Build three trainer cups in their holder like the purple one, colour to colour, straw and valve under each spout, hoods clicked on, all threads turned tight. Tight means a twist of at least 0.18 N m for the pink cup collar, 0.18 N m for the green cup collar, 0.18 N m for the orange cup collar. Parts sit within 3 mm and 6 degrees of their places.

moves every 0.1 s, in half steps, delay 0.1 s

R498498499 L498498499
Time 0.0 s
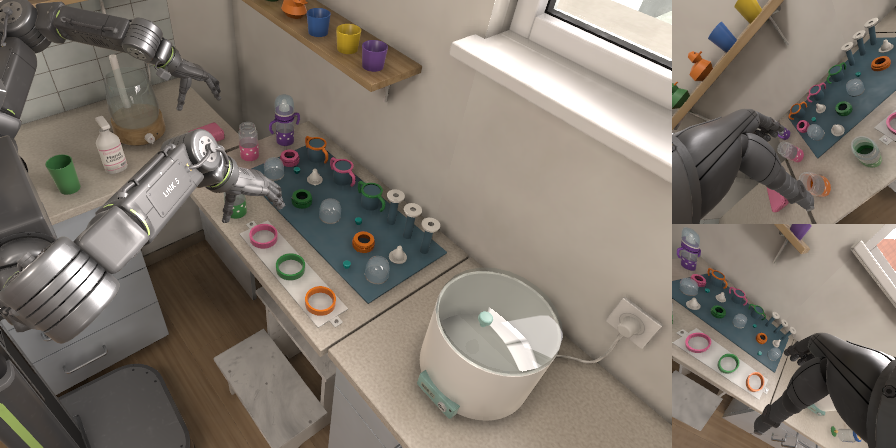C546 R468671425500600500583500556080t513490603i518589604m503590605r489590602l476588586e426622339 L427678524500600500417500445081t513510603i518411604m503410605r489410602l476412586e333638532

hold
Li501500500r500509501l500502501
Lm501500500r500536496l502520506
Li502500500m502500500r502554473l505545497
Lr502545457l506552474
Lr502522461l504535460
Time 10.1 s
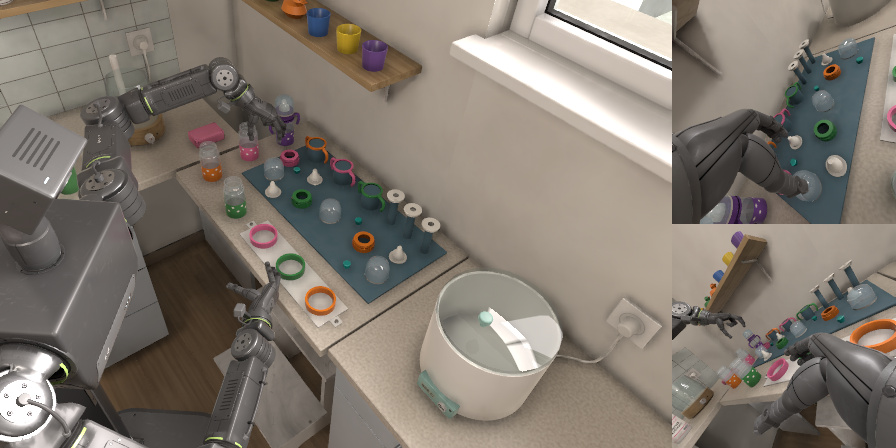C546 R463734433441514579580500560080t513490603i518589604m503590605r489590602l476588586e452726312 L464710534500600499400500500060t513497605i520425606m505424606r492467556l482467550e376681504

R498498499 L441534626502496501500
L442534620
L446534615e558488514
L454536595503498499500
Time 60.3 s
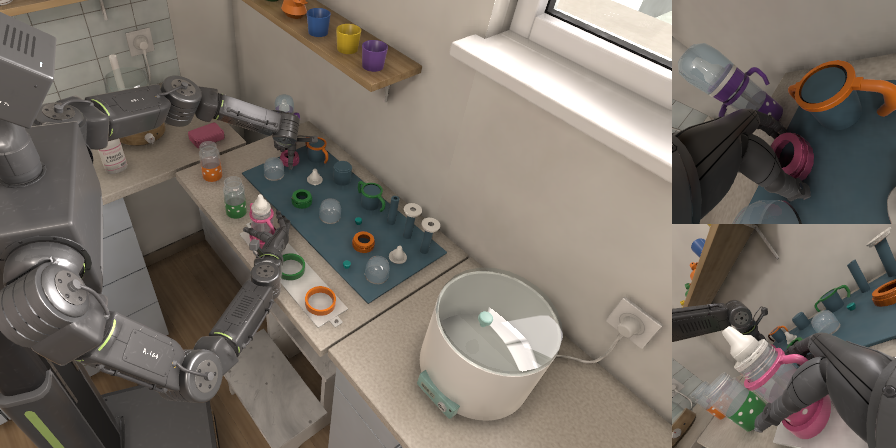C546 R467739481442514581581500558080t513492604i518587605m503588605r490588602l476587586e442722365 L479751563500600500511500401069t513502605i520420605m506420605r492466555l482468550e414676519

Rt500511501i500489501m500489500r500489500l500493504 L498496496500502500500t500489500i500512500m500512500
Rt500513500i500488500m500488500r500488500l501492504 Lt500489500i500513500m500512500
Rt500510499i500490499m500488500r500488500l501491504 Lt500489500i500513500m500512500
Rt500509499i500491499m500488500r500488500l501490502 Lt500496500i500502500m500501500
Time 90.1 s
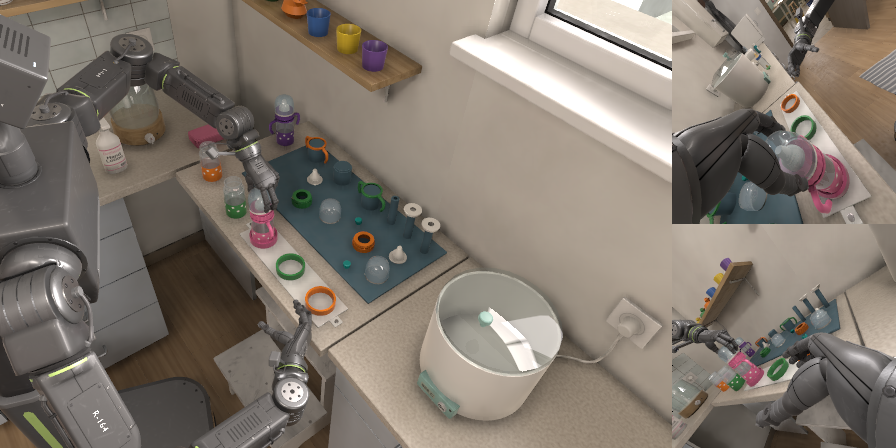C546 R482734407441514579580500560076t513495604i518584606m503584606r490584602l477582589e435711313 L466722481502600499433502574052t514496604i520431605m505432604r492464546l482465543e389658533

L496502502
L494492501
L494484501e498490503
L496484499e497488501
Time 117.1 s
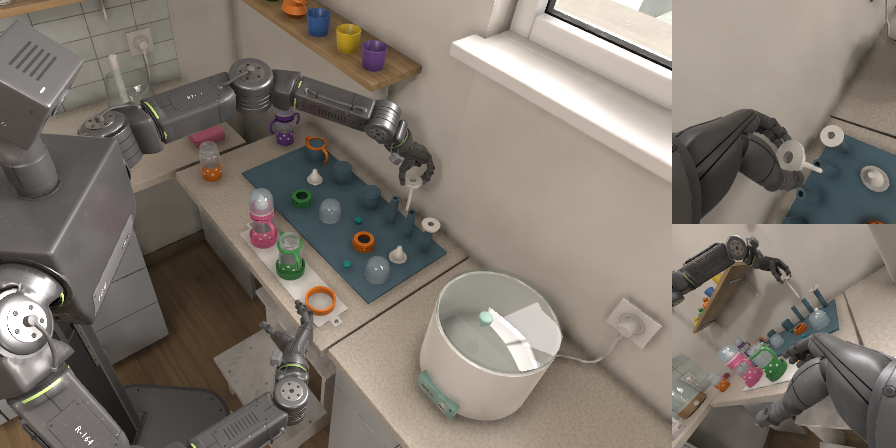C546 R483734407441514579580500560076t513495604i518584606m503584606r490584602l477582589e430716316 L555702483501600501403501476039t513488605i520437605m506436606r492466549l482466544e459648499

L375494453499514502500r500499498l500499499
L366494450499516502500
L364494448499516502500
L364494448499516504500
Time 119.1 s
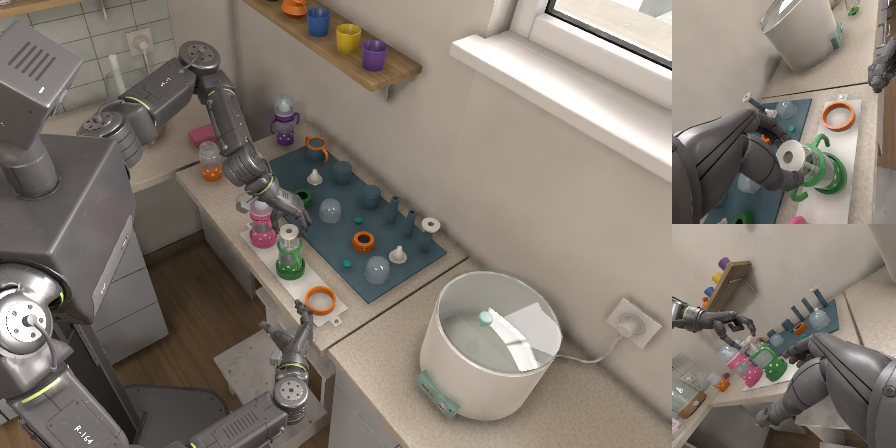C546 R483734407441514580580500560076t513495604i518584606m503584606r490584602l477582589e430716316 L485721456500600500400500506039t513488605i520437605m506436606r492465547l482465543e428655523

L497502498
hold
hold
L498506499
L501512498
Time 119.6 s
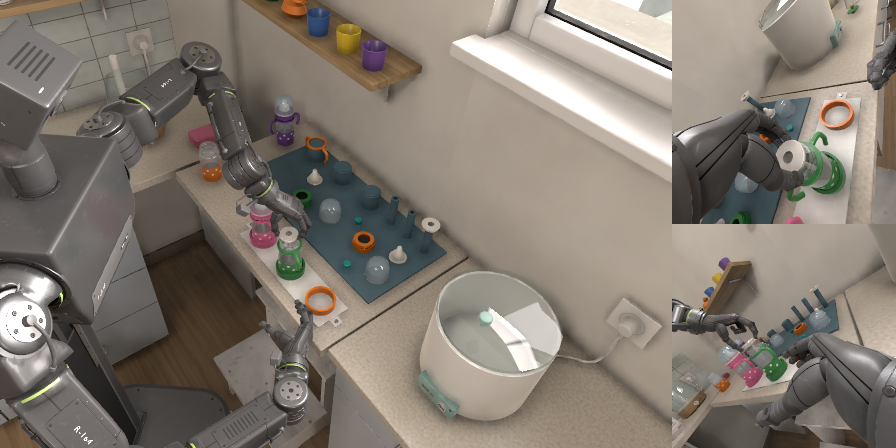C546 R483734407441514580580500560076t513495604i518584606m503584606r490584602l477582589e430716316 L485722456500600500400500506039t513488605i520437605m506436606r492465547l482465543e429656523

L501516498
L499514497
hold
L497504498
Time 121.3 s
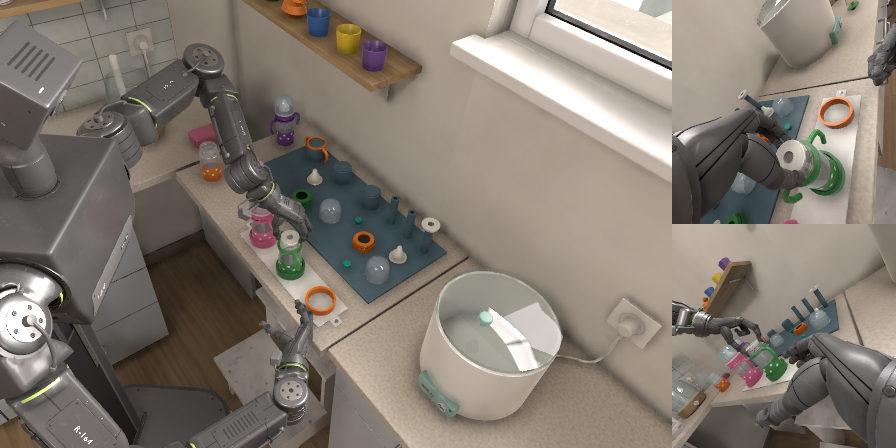C546 R483734407441514580580500560076t513495604i518584606m503584606r490584602l477582589e430716316 L485725456500600500400500506039t514489605i520437605m505437605r491464547l482465543e430656522

Lt500501500i500499500m500499500
L498498499t500501500i500498500m500498500
Lt500501500i500498500m499498500
L498494499t500502500i500497500m500497500
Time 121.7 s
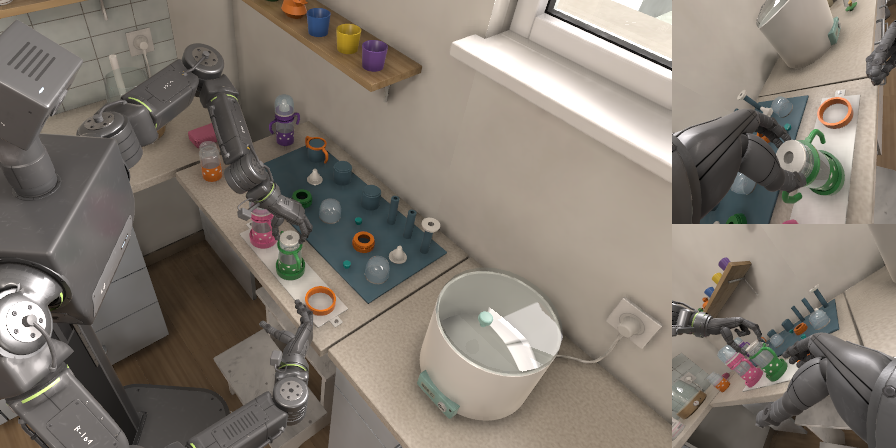C546 R483734407441514580580500560076t513495604i518584606m503584606r490584602l477582589e430716316 L485725456500600500400500507043t514491605i520435605m505435605r491464547l482465543e430656522

L503478499500498500500t500507500i500492500m500492500r500501503l500501502
L510460499500494500500t499505500i500492500l500501503
L529460500500488500500t499502500r500502506l501502504
L552474501500486500500r500500504l500501502
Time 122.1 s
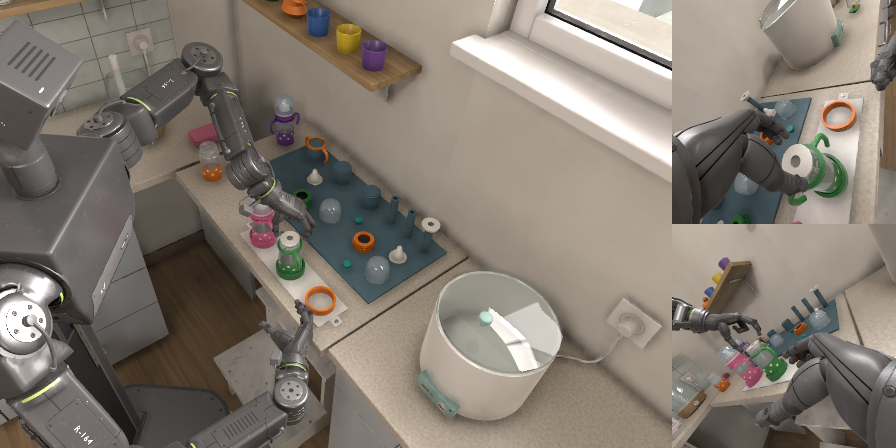C546 R483734407441514579580500560076t513495604i518584606m503584606r490584602l477582589e430716316 L487721456500600500400500505056t513496605i520428605m505428605r491465550l481466545e430656523

L578500501501482498500r500500503l501502503
L596522503501478498500r500500502e571492458
Re499498504 L602550502501476498500e582502449
L599572503500474500500r500500502l500500501e584516442
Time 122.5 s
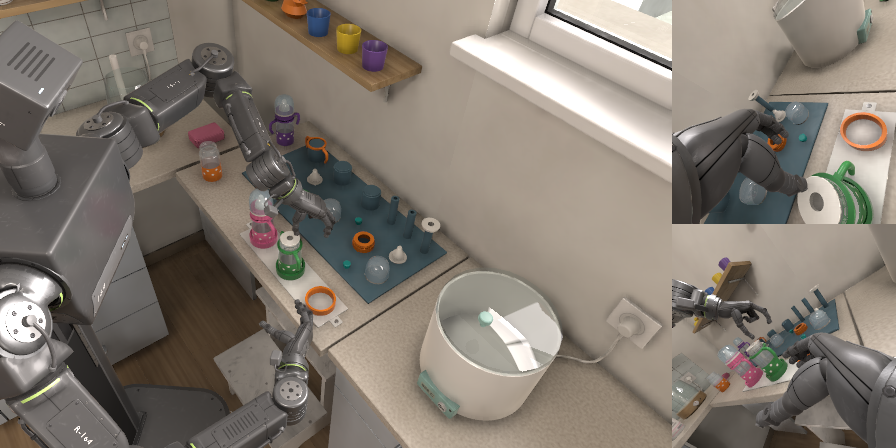C546 R483734407441514580580500560076t513495604i518584606m503584606r490584602l477582589e430717316 L502723457500600500400500492056t513495605i520427605m505427605r491466554l482468549e441654516

L590590505501474498500r500500501e576530440
L582596504501474498500r500500501e570542438
L565592502501476498500l500499501e557548442
L547580502501480498500e545542450
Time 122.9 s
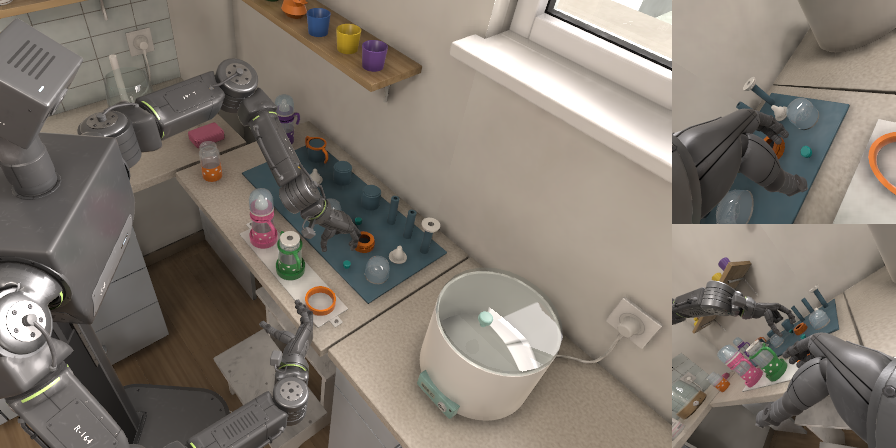C546 R483734407441514580580500560076t513495604i518584606m503584606r490584602l477582589e430716317 L516737458499600500402499479056t513495605i520427605m505427605r491466555l482468549e451658509

L524554499
hold
L500506500499498497500
hold
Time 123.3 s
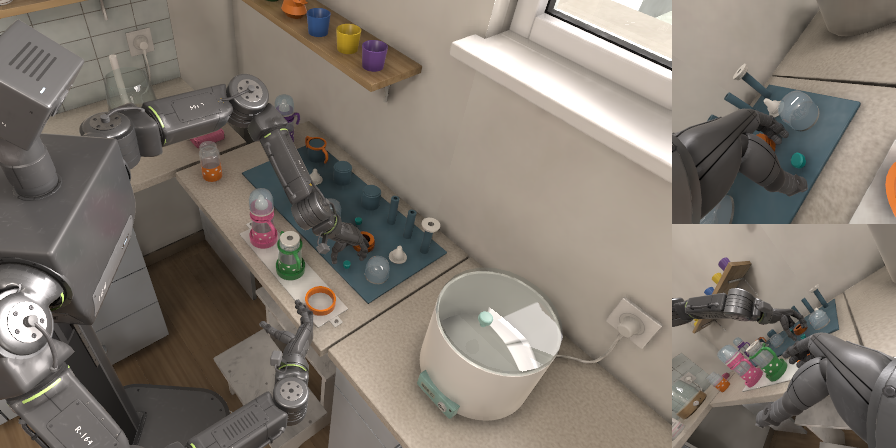C546 R483734407441514580580500560076t513495604i518584606m503584606r490584602l477582589e430716317 L521746458499600500404499472056t513495605i520427605m505427605r491466555l482467550e457663503

hold
L498518499i500503500m500503500
L498532499t500494500i500509500m500508500
L498532499501500498500t500490500i500512500m500512500
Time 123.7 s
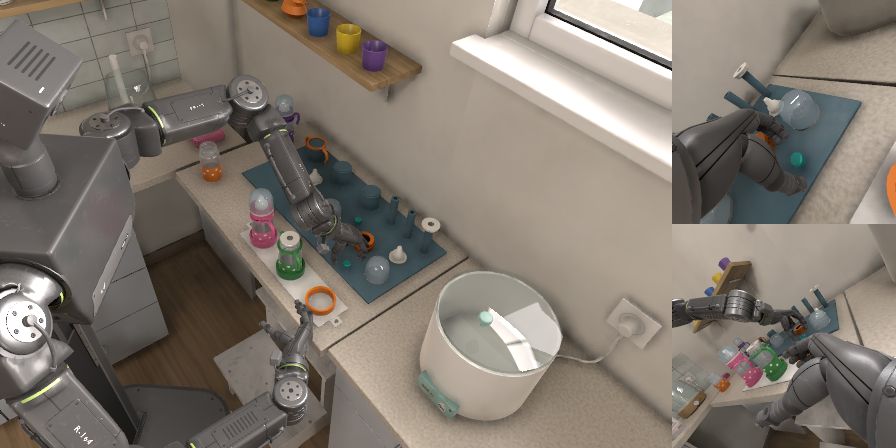C546 R483734407441514580580500560076t513495604i518584606m503584606r490584602l477582589e430716317 L521748458500600500404500472052t513494605i520430605m505429605r491466555l482467550e457665502

Li500505500m500505500
Lt500492500i500505500m500505500
Lt500498499m500503499
Li500502500m500503500
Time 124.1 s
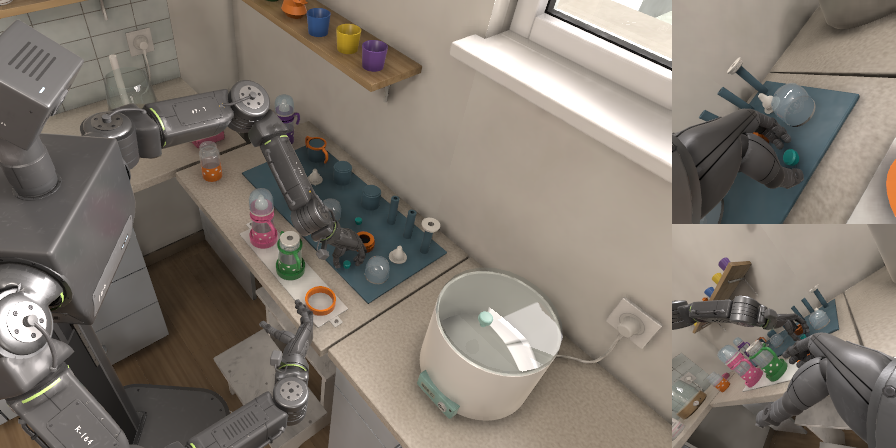C546 R483734407441514580580500560076t513495604i518584606m503584606r490584602l477582589e430716317 L521750458500600500404500472034t513484605i520438605m505438605r491466555l482467550e457666501

Lt500496500i500504500m500504500
Lt500490500i500509500m500509500
L498498499500502500500t500489500i500512500m500512500
Lt500489500i500505500m500505500
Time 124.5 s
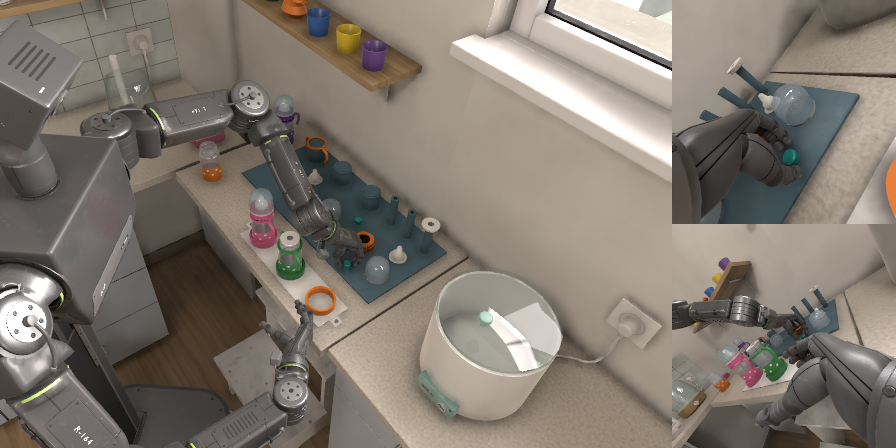C546 R483734407441514580580500560076t513495604i518584606m503584606r490584602l477582589e430716317 L521750458500600500404500472019t513477605i520446606m505446605r491466555l482467550e457666502

Lt500496500i500505500m500505500
Lt500499499i499502499m500501499
L497494498t500495498i499505499m500504498r500500498l501500498
L494476498500504500500t501492497i499505498m500504498
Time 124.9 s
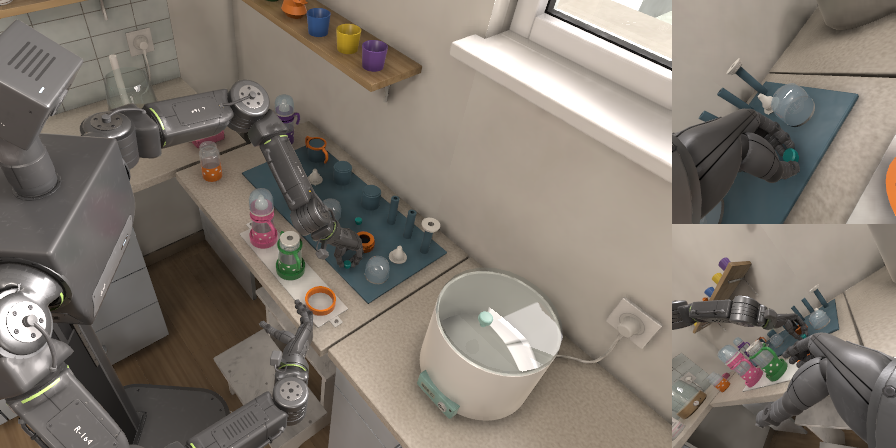C546 R483734407441514580580500560076t513495604i518584606m503584606r490584602l477582589e430716317 L521750458500600500404500472015t513476605i520448606m505448605r491466555l482467550e457666502

L488450499500508500500t501490498i499505499m500504499r500500498
L469428499500514500500t501491498m500504499r500500498l501500498e477458531
L447416496500518500500r500500498
L426412496500522500500r500500498l500500498
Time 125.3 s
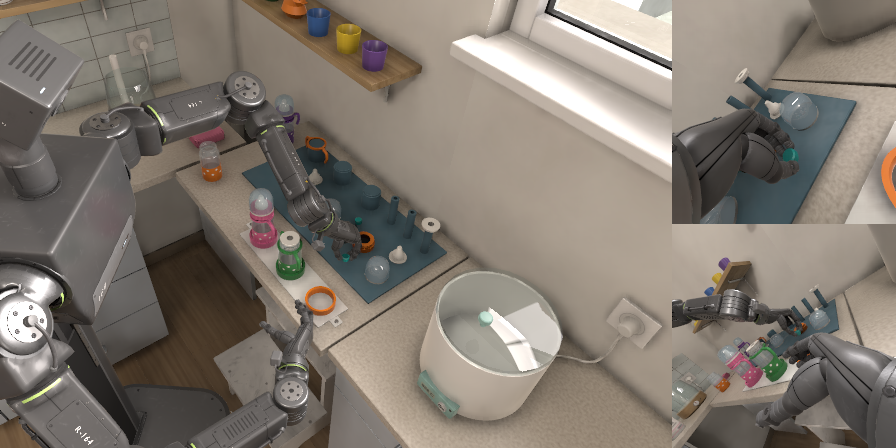C546 R483734407441514579580500560076t513495604i518584606m503584606r490584602l477582589e430716317 L518742458501600500403501477014t513475604i520449606m505449605r491466553l483467548e455662505

L412410495500524500500r500500498l500500498
L405412495499524502500
L401414494499524502500r500500498l500500498
L401428494501524503500
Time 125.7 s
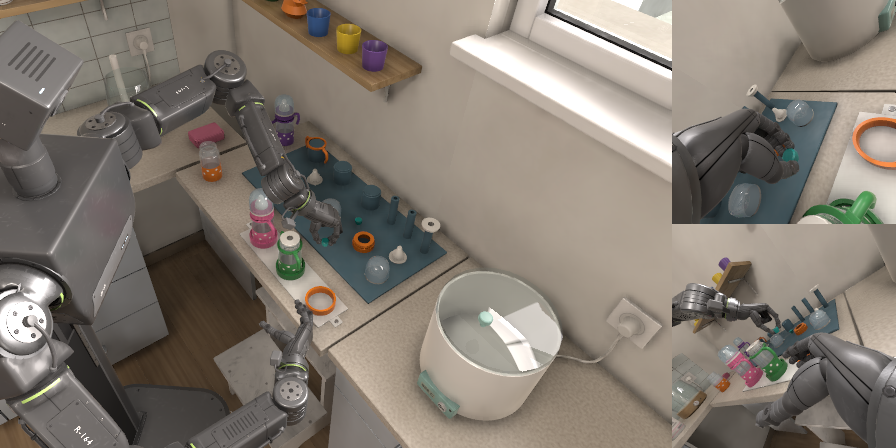C546 R483734407441514579580500560076t513495604i518584606m503584606r490584602l477582589e430717317 L504727458501600500400501491014t513475604i520449606m505449605r492466550l482467546e444656514

L403448494501522503500e430492540
L417478495501518503500r500499498l500499499e445500529
L434500495499514502500e461504520
L457508496
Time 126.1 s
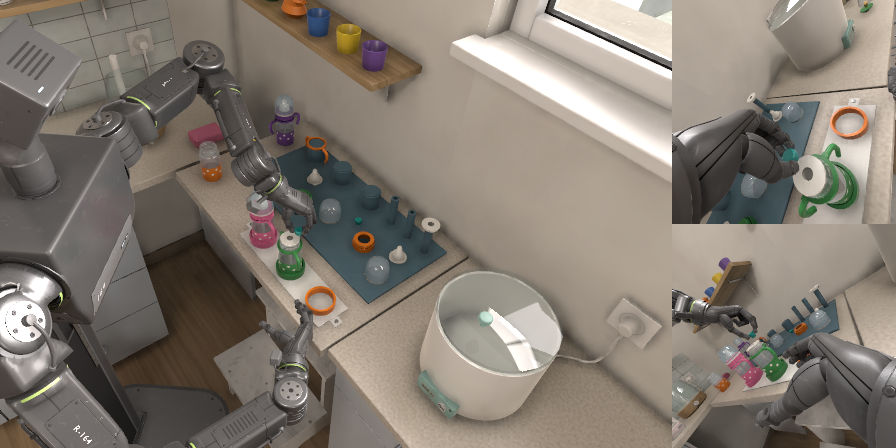C546 R483734407441514579580500560076t513495604i518584606m503584606r490584602l477582589e430716317 L489719457501600500400501503014t513475604i520449606m505449605r492466549l482466544e431654522

hold
hold
Lr500499499l500499499
hold
L498500499
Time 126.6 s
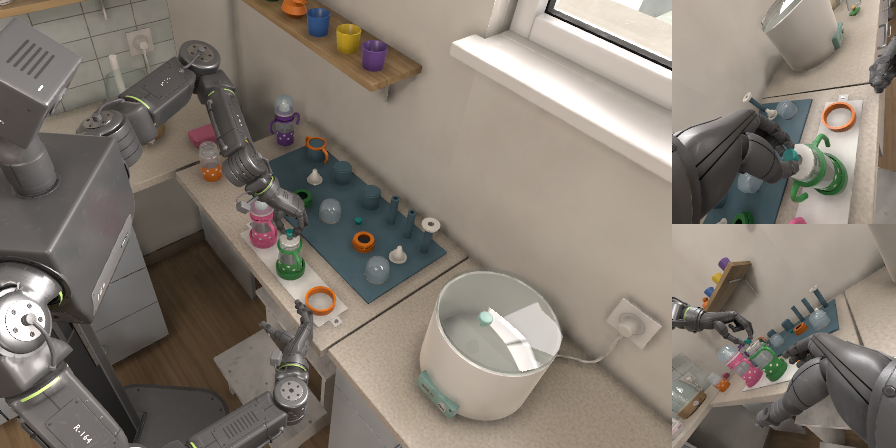C546 R483734407441514580580500560076t513495604i518584606m503584606r490584602l477582589e430716317 L485720456500600500400500505014t513475604i520449606m505449605r492465547l482465543e428655523

L498504499
L498510499
L497514498
L496516499
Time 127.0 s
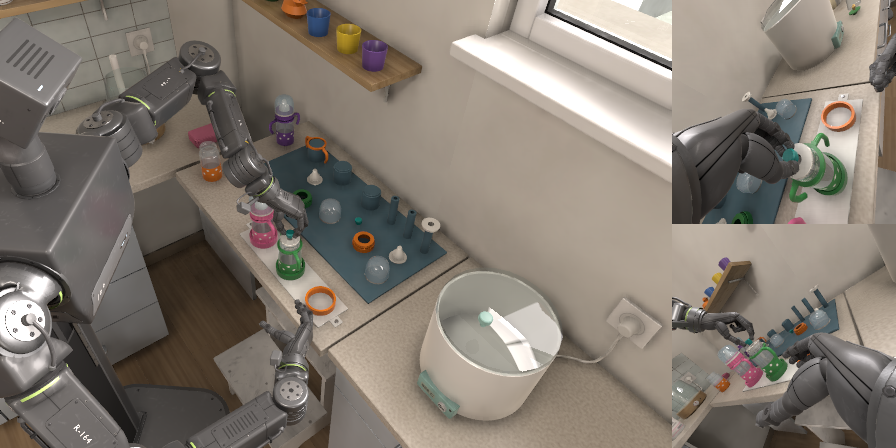C546 R483734407441514580580500560076t513495604i518584606m503584606r490584602l477582589e430716317 L485721456500600500400500506014t513475604i520449606m505449605r492464547l481465543e429655523

L496512499
hold
L498502499
hold
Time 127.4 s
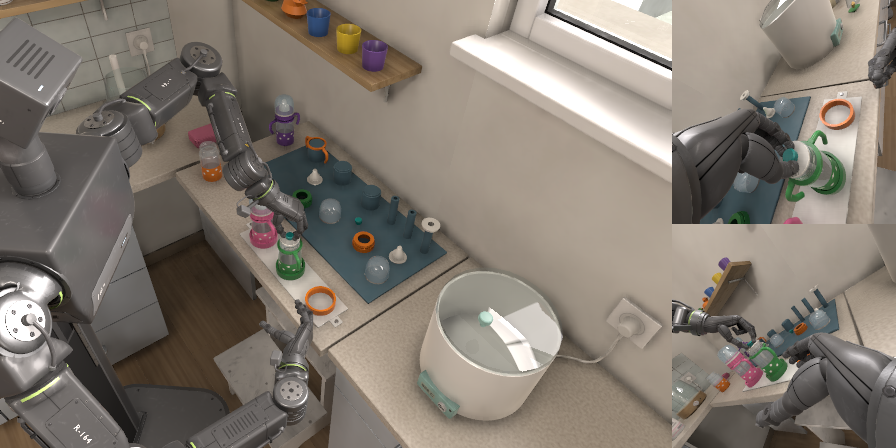C546 R483734407441514580580500560076t513495604i518584606m503584606r490584602l477582589e430716317 L485723456500600500400500505014t513475604i520449606m505449605r492464547l481465543e429656523

hold
L498500499500502500500t500496499i500503499m500502499
Lt500499500i500499500m500500501
Lt500501500m500499500
L498500499500502500500t500502500i500498500m500498500
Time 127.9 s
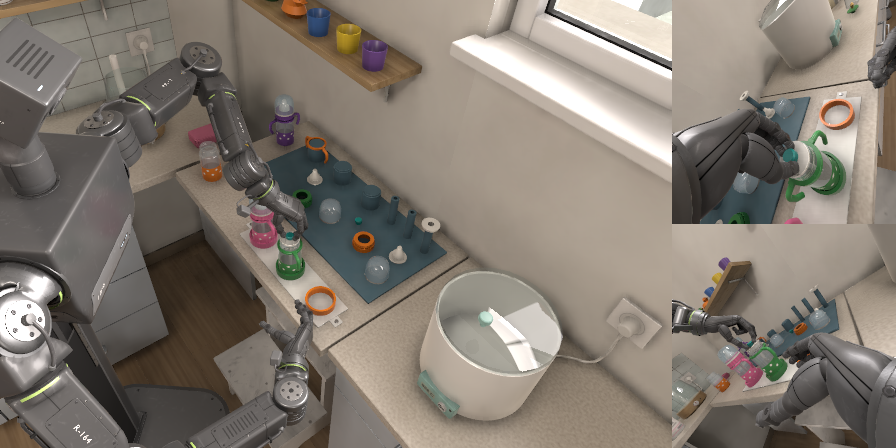C546 R483734407441514580580500560076t513495604i518584606m503584606r490584602l477582589e430716317 L485723457500600500400500506015t513476605i520448606m505449606r492464547l481465543e429656523

Lt500502500i500497500m500497500
L498496499t500503500i500496500m500497500
L498480503500502500500t500509500i500489500m500489500r500500502l500501503
L501464510501504498500t500515499i500484499m500484499r500501503
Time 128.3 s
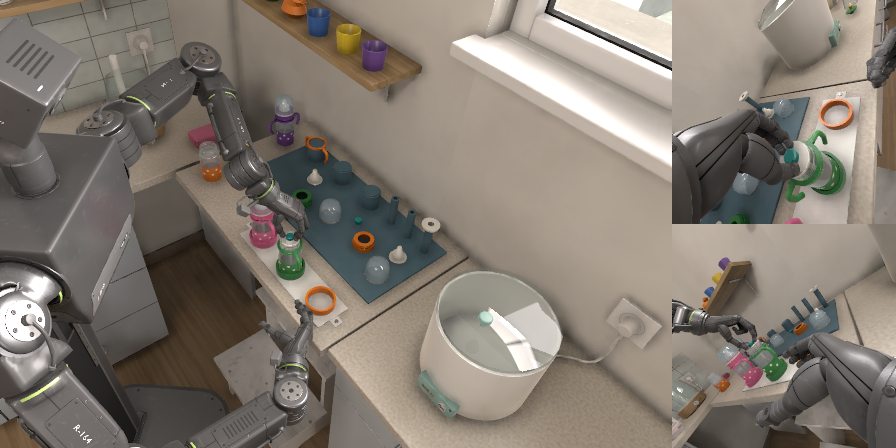C546 R483734407441514580580500560076t513495604i518584606m503584606r490584602l477582589e430716317 L485723457500600500400500507021t513478605i520445606m505446606r492464547l481465543e429656523

L503464528501506498500t500510500i500489500m500488500r500502506l501502505
L506478549500506500500t500505500l500500503
L511500574500508500500m500499500r500500503
L515514596500510500500t500499500i500501500r500500502l500500501
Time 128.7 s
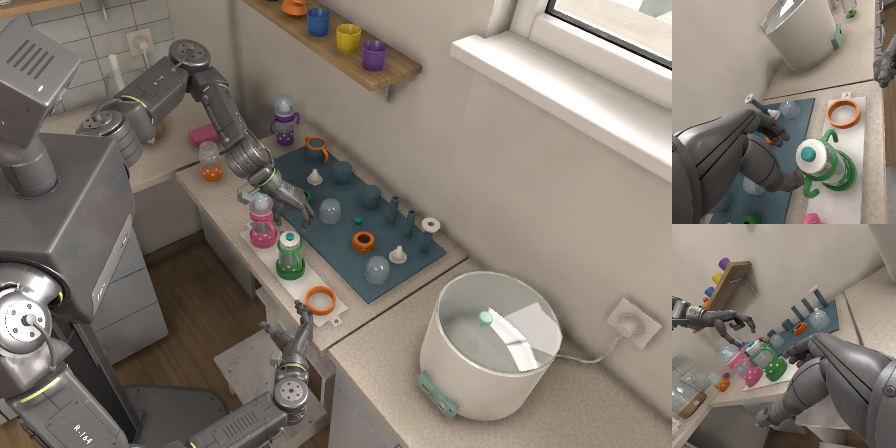C546 R483734407441514580580500560076t513495604i518584606m503584606r490584602l477582589e430716317 L486718462500600500401500510045t512489604i520432606m505432605r492466553l482466548e422656525

L519522613500512500500r500500502l501501502
L519526620500514500500l501501502
L519526623501514498500e438516507
L521528624501514498500r500500501e455516504
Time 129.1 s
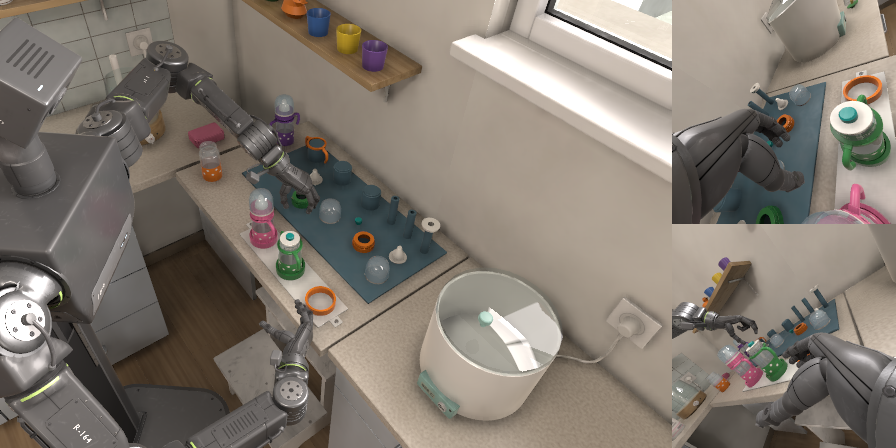C546 R483734407441514580580500560076t513495604i518584606m503584606r490584602l477582589e430716317 L489722481500600499402500518044t512489604i520433606m505432605r492466555l482467549e409659528

L520528626501512498500
L520528626501512498500
L520526626503514499500
L520526626503514499500
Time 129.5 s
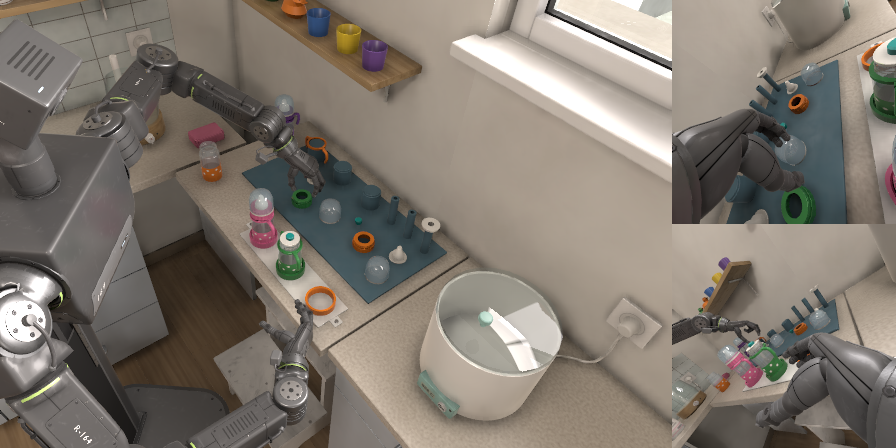C546 R483734407441514580580500560076t513495604i518584606m503584606r490584602l477582589e430716317 L493728503500600499403500525044t512489604i520433605m505432605r492466556l482467550e402661529

L521526624503514499500
L521528624501514498500
L522526620501514498500
L519528613501512498500
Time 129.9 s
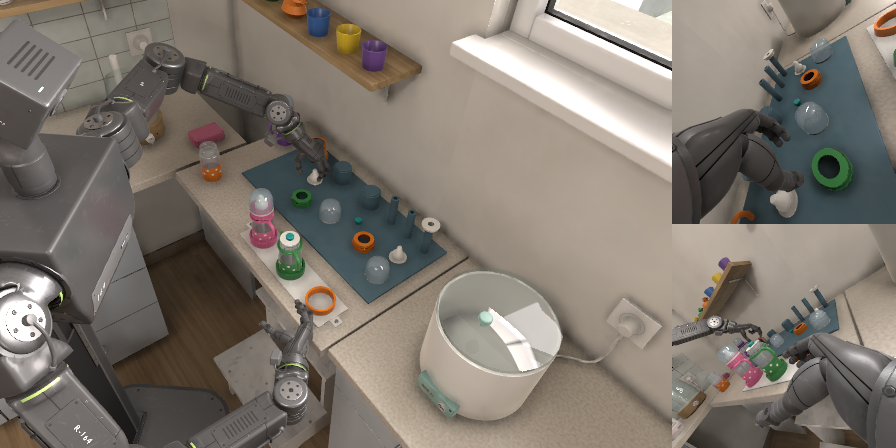C546 R483734407441514580580500560076t513495604i518584606m503584606r490584602l477582589e430716317 L496733525500600499406500533044t512489604i520433605m505432605r492466556l482467550e406660529

L516532592503510499500
L511536567503508499500
L505528537503506499500
hold
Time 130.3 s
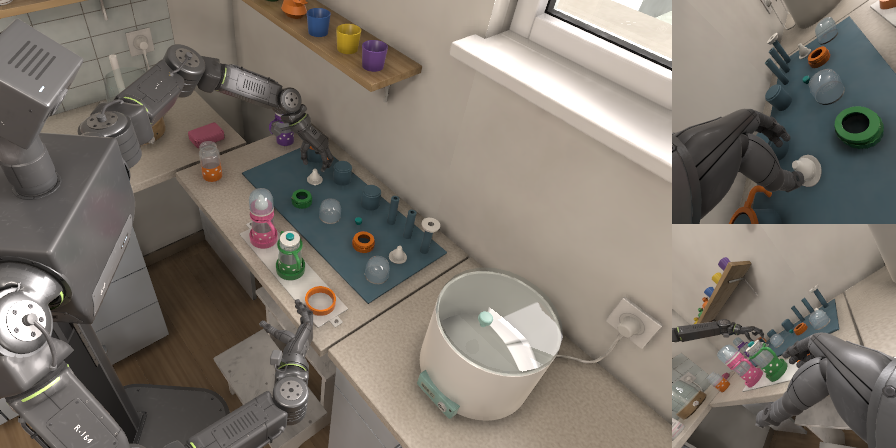C546 R483734407441514580580500560076t513495604i518584606m503584606r490584602l477582589e430716317 L499739541500600499408500539044t512489604i520433605m505432605r492466556l482467550e417660527

L499502502
hold
hold
L498522496e509516494
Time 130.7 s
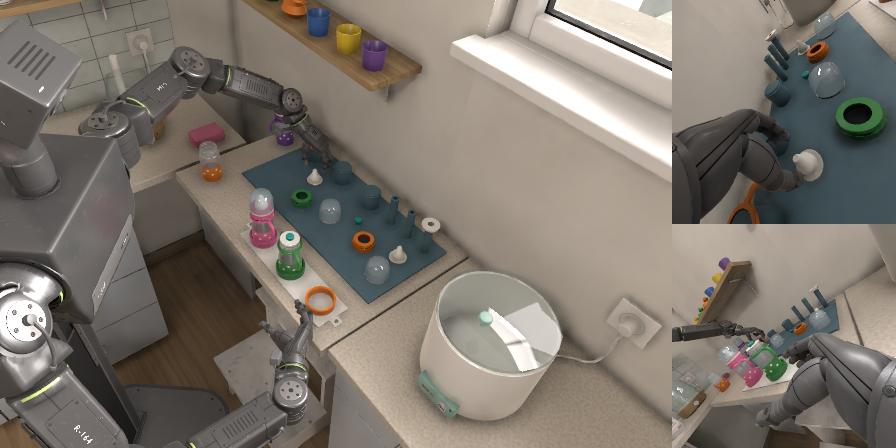C546 R483734407441514580580500560076t513495604i518584606m503584606r490584602l477582589e430716317 L499740542500600500408500540044t512489604i520433605m505432605r492466556l482467550e420661526

L498544496
L495560497
L498554496
L497534498
